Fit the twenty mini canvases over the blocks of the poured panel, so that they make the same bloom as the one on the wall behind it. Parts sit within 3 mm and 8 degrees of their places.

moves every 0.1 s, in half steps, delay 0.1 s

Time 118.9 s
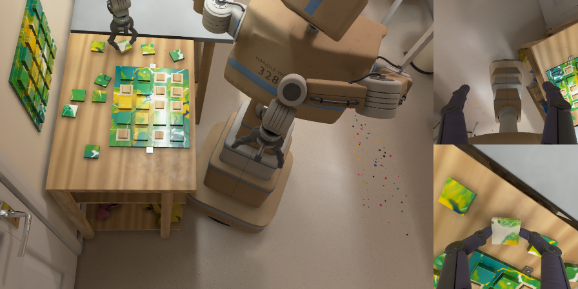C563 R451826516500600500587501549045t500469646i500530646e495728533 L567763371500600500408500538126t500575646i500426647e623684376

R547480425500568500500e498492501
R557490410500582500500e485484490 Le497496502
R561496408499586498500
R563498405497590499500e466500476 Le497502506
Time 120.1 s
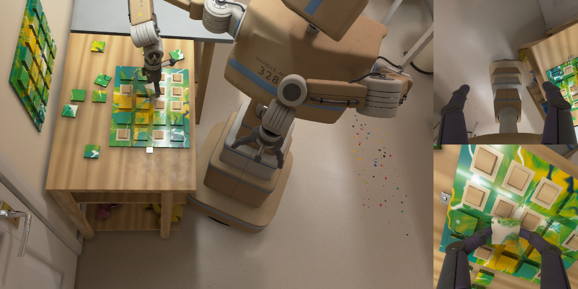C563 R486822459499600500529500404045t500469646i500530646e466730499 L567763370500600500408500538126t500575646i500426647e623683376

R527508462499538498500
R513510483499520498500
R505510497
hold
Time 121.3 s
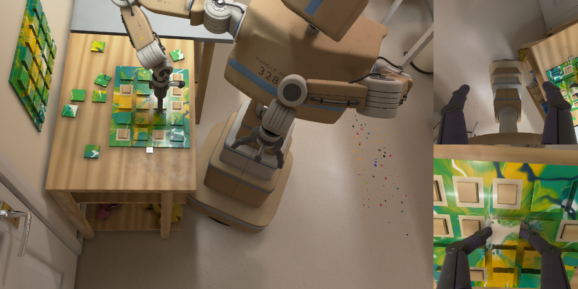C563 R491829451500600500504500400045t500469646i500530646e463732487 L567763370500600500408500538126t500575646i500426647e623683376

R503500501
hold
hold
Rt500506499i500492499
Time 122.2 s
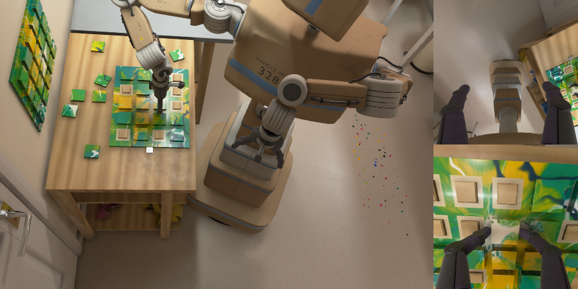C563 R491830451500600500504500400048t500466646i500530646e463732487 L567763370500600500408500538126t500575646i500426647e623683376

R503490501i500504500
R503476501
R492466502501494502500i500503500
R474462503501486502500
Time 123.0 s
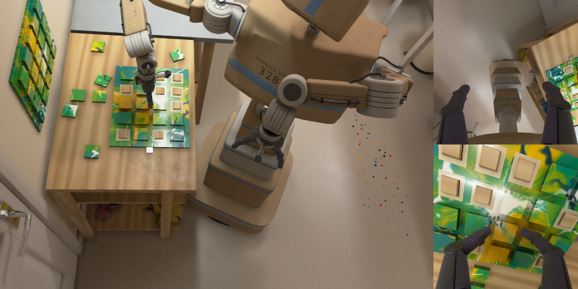C563 R476822452500600500533500406053t500465646i500534646e466729498 L567763371500600500408500538126t500575646i500426647e623683376

R370498509501424502500
R365496510501422502500
R368496510501422502500
R366496511500420504500
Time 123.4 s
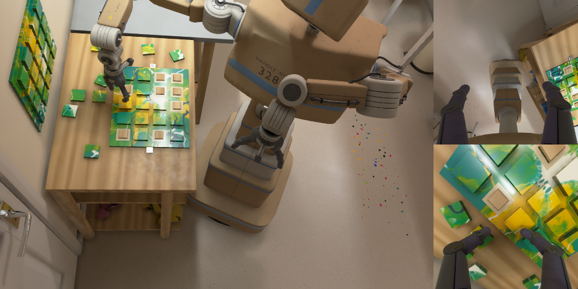C563 R447822454501600500578499437053t500465646i500534647e466728499 L567763370500600500408500538126t500575646i500426647e623683376

R370496509500422504500
R379498509502428503500
R398502507502440503500e484510394
R434508505500460504500
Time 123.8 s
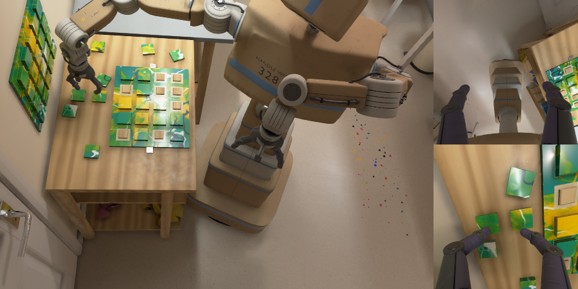C563 R418823456502600499600498490053t500465646i500534647e462730479 L567763370500600500408500538126t500575646i500426647e623683376

R458510503501476506500
R486516503502490503500
R498512501
hold
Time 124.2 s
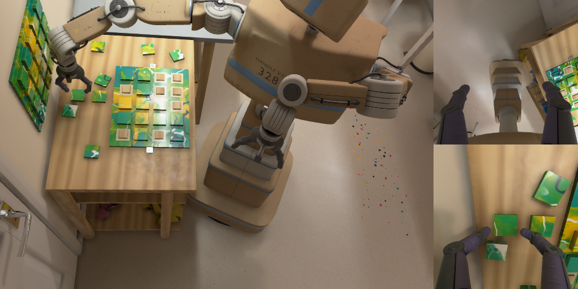C563 R412826457500600500600500501053t500465646i500534647e461733471 L567763370500600500408500538126t500575646i500426647e623683376

hold
R505496502
hold
R505502502t500498500i500502500
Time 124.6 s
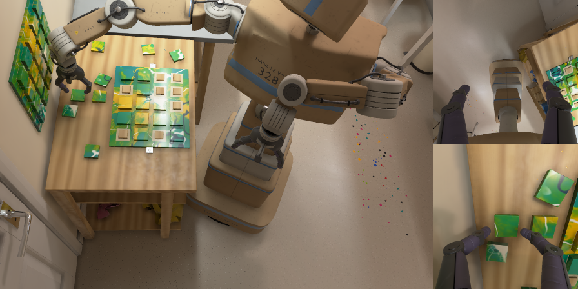C563 R412827457500600500600500501053t500465646i500534647e461733471 L567763370500600500408500538126t500575646i500426647e623683376

R505512502500498500500
R504518500
R505518502
R505514502
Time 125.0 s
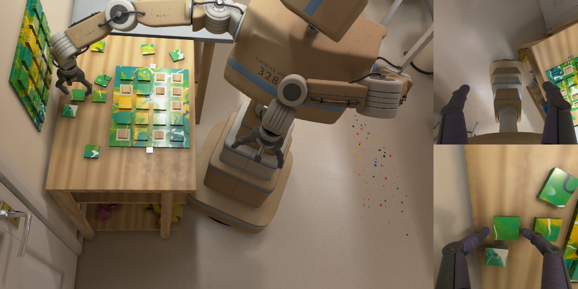C563 R412830456500600500600500502056t500463646i500536647e462735469 L567763370500600500408500538126t500575646i500426647e623683376

R505506502
R505502502
hold
hold
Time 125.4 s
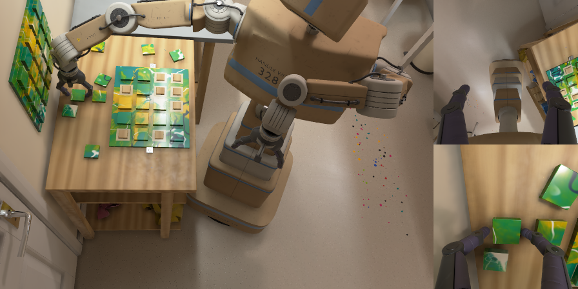C563 R412832456500600500600500502056t500463646i500536647e462737468 L567763370500600500408500538126t500575646i500426647e623683376

hold
hold
hold
R508494502
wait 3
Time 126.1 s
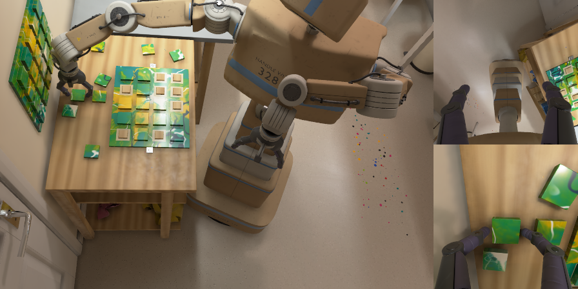C563 R412832456500600500600500502056t500463646i500536647e462737469 L567763370500600500408500538126t500575646i500426647e623683376

Rt500512500i500488500
hold
Rt500508500i500493500
Rt500502499i500493498
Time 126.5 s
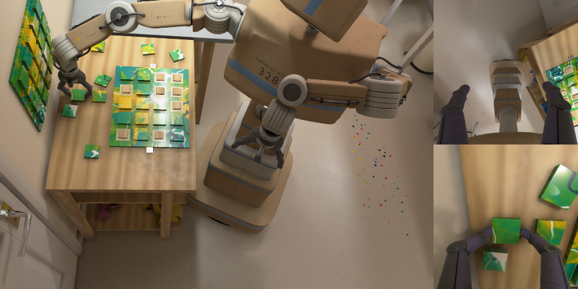C563 R412832456500600500600500502046t500469647i500532648e462737469 L567763370500600500408500538126t500575646i500426647e623683376

Rt500506498i500486496
Rt500510497i500482495
Ri500484496
Rt500513497i500483496
hold
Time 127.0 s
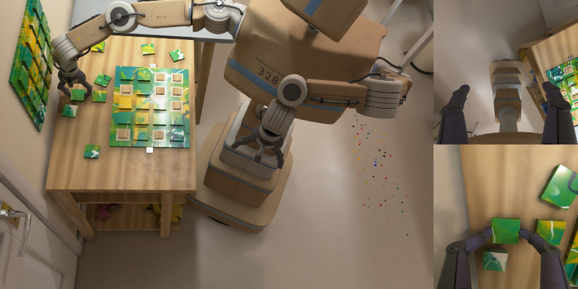C563 R412832456500600500600500502045t500469646i500530647e462737469 L567763370500600500408500538126t500575646i500426647e623683376

hold
R505478502
R509462500
R520454491500512500500
R534458479500528500500
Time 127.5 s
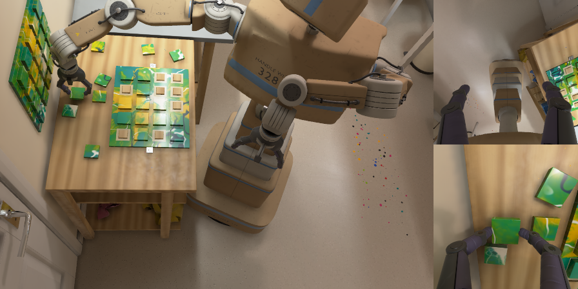C563 R414827456500600500600500499045t500469646i500530647e461733473 L567763370500600500408500538126t500575646i500426647e623683376

R560468455500552500500
R583480435500574500500
R595488424498588501500
R598494422497592499500
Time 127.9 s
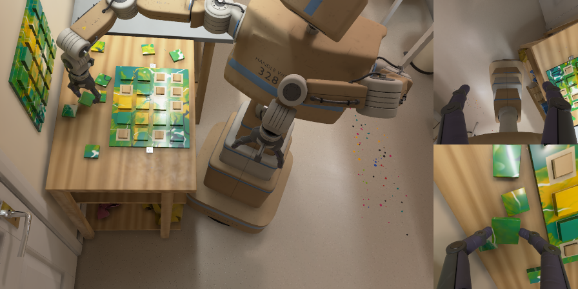C563 R426822445499600500591501459045t500469646i500530647e462730479 L567763370500600500408500538126t500575646i500426647e623683376

R603498419499594498500
R602498417498594497500e495502455
R600498421498590497500e497502442
R590498428499584498500
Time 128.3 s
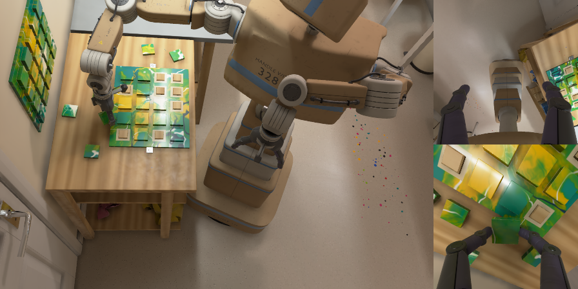C563 R449822425499600500538500407045t500469646i500530647e461730473 L567763370500600500408500538126t500575646i500426647e623683376

R569504447499564498500
R544510468499540498500
R522510485499520498500
R508508498
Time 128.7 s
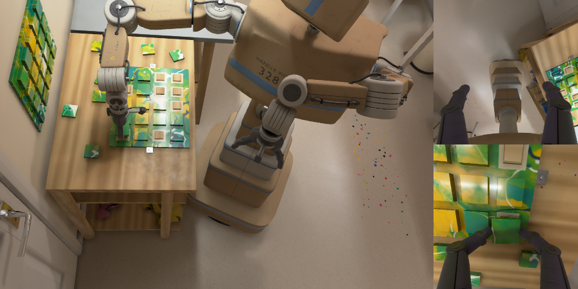C563 R459824417499600501506501400045t500469646i500530647e462732466 L567763370500600500408500538126t500575646i500426647e623683376

hold
R503498501
hold
hold
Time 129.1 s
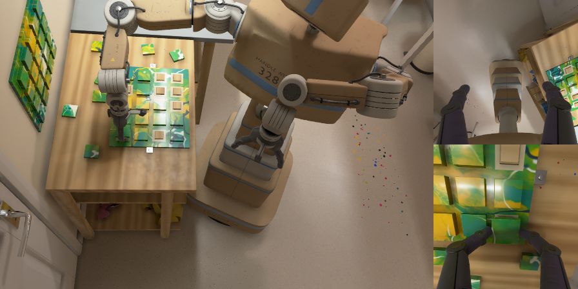C563 R459825417500600500505500400045t500469646i500530647e462733465 L567763370500600500408500538126t500575646i500426647e623683376

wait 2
R501498502
hold
R501498502
hold
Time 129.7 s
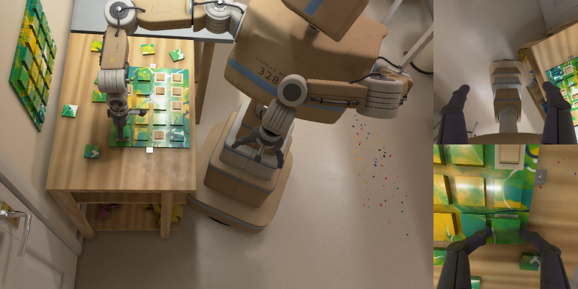C563 R459825417500600500505500400045t500469646i500530647e462733465 L567763370500600500408500538126t500575646i500426647e623683376

hold
R503504501
R503514501
R503516501
R503512501
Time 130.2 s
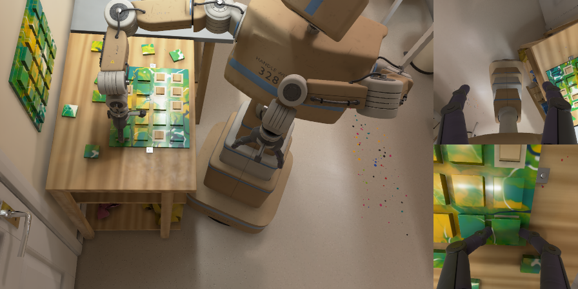C563 R459828417500600500505500400045t500469646i500530647e462734465 L567763370500600500408500538126t500575646i500426647e623683376

R504508502
R504504500
hold
R503498501
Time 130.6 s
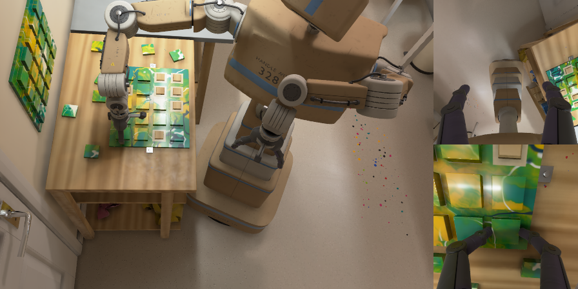C563 R459830417500600500505500400045t500469646i500530647e462735464 L567763370500600500408500538126t500575646i500426647e623683376

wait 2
Rt500509498i500487497
Rt500503499i500495499
Rt500499500i500501500
Rt500497500i500503500
Rt500497500i500503500
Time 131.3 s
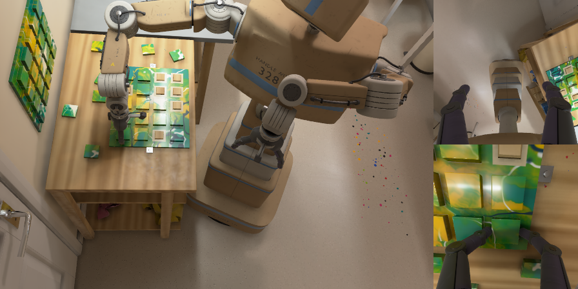C563 R459830417500600500505500400048t500467646i500532647e462735464 L567763370500600500408500538126t500575646i500426647e623683376

hold
Rt500497500
Ri500501500
R502494503t500497500
R502482503
R500468504t500496500
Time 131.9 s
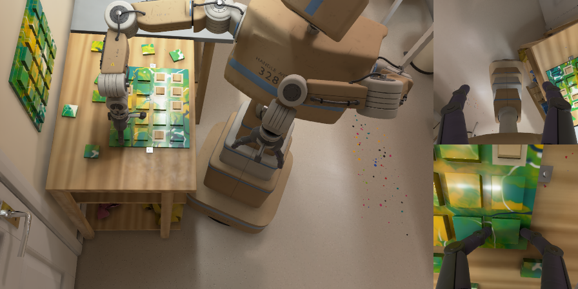C563 R459829417500600500505500400051t500466646i500534647e462735464 L567763370500600500408500538126t500575646i500426647e623683376

R491462508498502501500
R473464513t500501500
R443476525499504503500
R418490537501506506500
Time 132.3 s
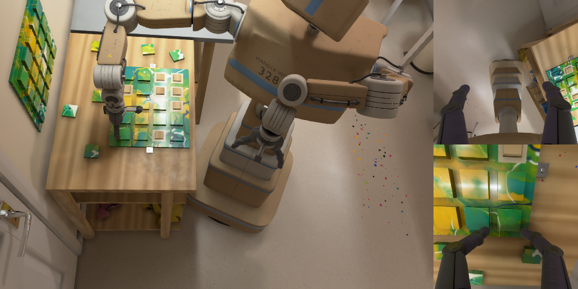C563 R452822420499600499503499400053t500464646i500534647e461732469 L567763370500600500408500538126t500575646i500426647e623683376

R403496543501506506500
R399496545499506507500
R399496548500506509500
R399496548500508509500
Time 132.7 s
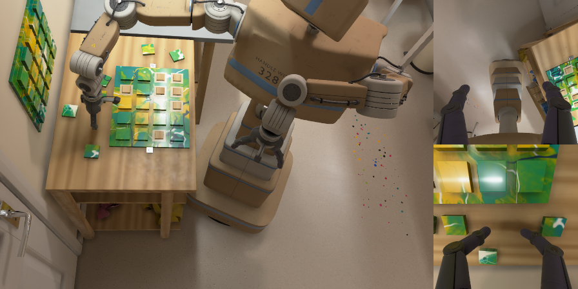C563 R430822430494600500498500400053t500465646i500534647e461732471 L567763370500600500408500538126t500575646i500426647e623683376

R403496543499506507500
R411498541501506506500e507506443
R434504530501504506500e506512437
R457508517501502506500e512522445
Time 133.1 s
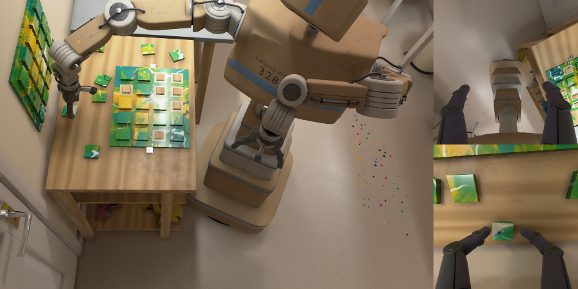C563 R411823438492600500494499400053t500465646i500534647e462733462 L567763370500600500408500538126t500575646i500426647e623683376

R483514510e512526461
R498514504e508520477
Re507512487
R505500502499500503500
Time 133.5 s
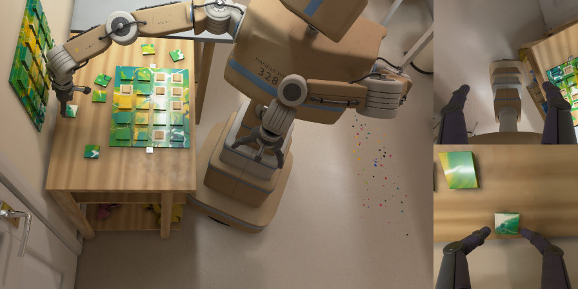C563 R408826439490600501494500400053t500465646i500534647e463736457 L567763370500600500408500538126t500575646i500426647e623683376

hold
hold
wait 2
R508494502
R510494501
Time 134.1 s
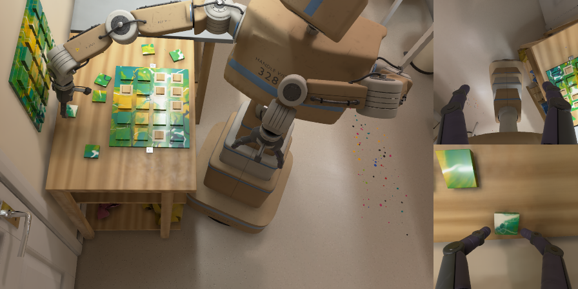C563 R408827439489599500494500400053t500465646i500534647e463736458 L567763370500600500408500538126t500575646i500426647e623683376

hold
hold
hold
R506506503t500498500i500502500
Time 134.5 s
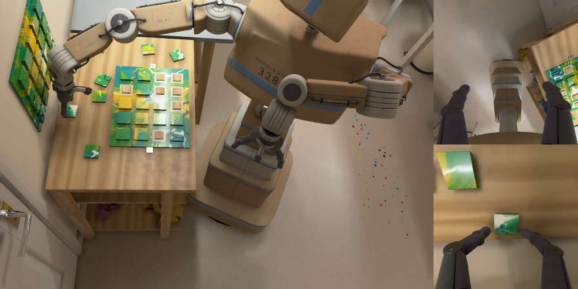C563 R408827439489599500494500400053t500465646i500534647e463736459 L567763370500600500408500538126t500575646i500426647e623683376

R508516502
R508520502
R505516502
R505510502e509524474
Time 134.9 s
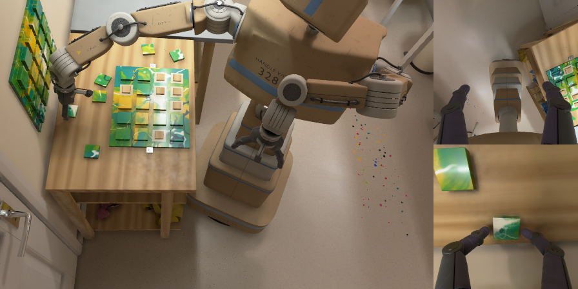C563 R408831439489599500493500400056t500463646i500536647e463738458 L567763370500600500408500538126t500575646i500426647e623683376

R505504502e510522476
Re508514486
hold
hold
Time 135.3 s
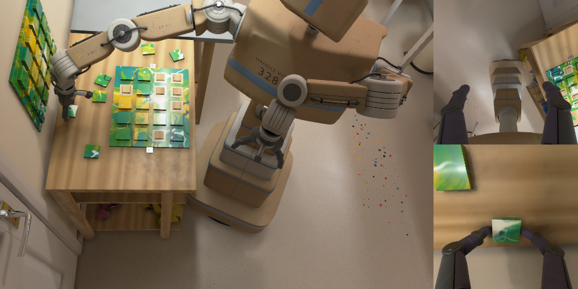C563 R408832439489599500494500400056t500463646i500536647e464741455 L567763370500600500408500538126t500575646i500426647e623683376

R508496502t500506500i500494500
Rt500512500i500488500e501504493
Rt500512500i500488500e501504493
Rt500502500i500496499
Rt500505498i500489497
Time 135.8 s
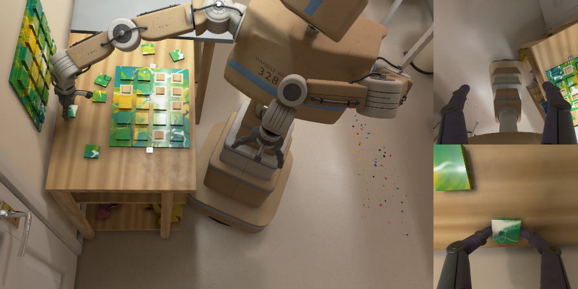C563 R408832439489599500493500400046t500469647i500531647e464741455 L567763370500600500408500538126t500575646i500426647e623683376

Rt500509497i500483495
Rt500511497
Rt500513497i500483496
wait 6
R506478503
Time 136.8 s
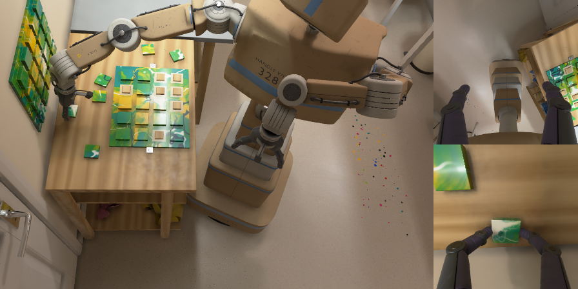C563 R408832439489599500494500400045t500469646i500530647e464741455 L567763370500600500408500538126t500575646i500426647e623683376

R509462504500498500500
R519456510500488500500
R532456512500474500500
R550466520500450500500
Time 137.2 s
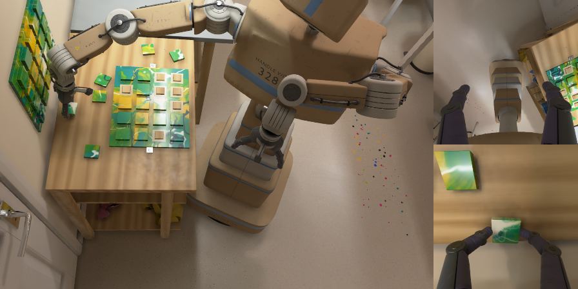C563 R410826440489599500500500400045t500469646i500530647e462734467 L567763370500600500408500538126t500575646i500426647e623683376

R569478525500428500500
R580488528500414500500
R583494529501408497500
R586498530501406497500
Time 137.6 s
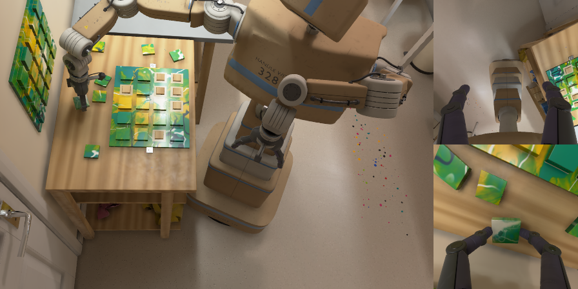C563 R421822444489599495543500410045t500469646i500530647e462730484 L567763371500600500408500538126t500575646i500426647e623683376

R586500530501406497500
R583498529501408497500
R583498529501408497500e520500548 Le493502504
R584498531501406497500
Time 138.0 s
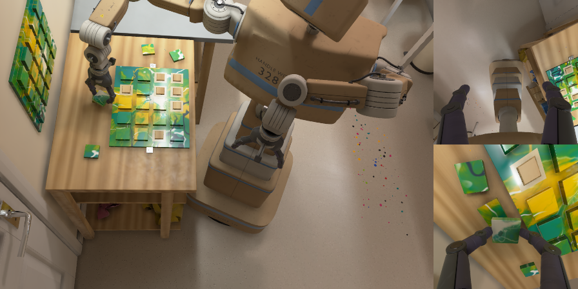C563 R441822451496599490594501466045t500469646i500530647e468728502 L567763370500600500408500538126t500575646i500426647e623683376

R584498531499406498500
R584498531501408497500
R585498528501406497500
R580496528499408498500
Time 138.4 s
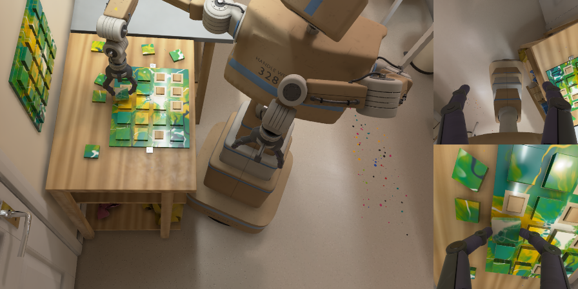C563 R459822457503599490594500534045t500469646i500530647e472727510 L567763371500600500408500538126t500575646i500426647e623683376

R581496530500406500500e512498521
R581498530502408499500e508502514
R582498527502408499500
R580498528501412497500
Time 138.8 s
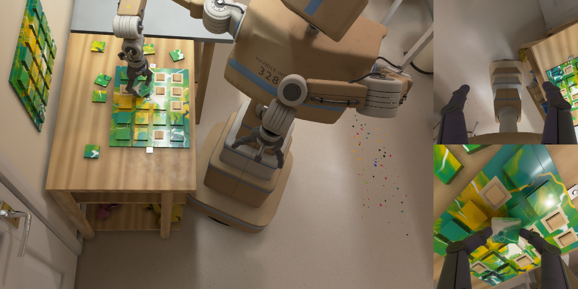C563 R476822463509599495550500587045t500469646i500530647e474726513 L567763371500600500408500538126t500575646i500426647e623683376

R571498524499422498500
R552502519500442500500
R534506511500462500500
R517510506501482497500
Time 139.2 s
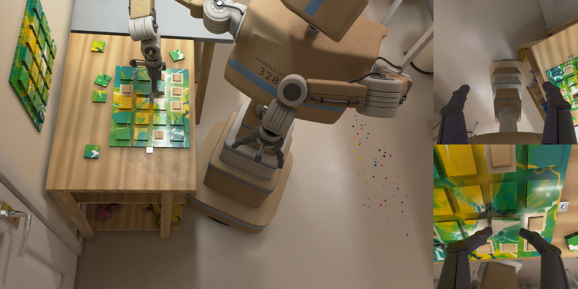C563 R488823468510599500504500600045t500469646i500530647e474726513 L568763370500600500408500538126t500575646i500426647e623683376

R506510503
R501506502500500500500
hold
R503496501
